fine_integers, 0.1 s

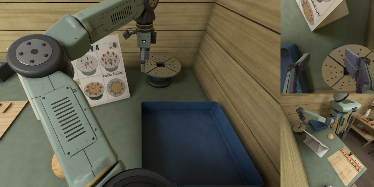R 755 -38 1012, 1 0 -100, 99 -12 1, 89. Base. Head -2 45. Camera 237 -3 1331, 71 -2 -71, -3 -100 0
75493,-3751,101245,23467,20753,101,8932,0,0,0,-345,7846

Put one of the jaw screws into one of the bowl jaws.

70962,1209,102045,24093,20208,-102,8875,-22,-6,-5,-367,7859
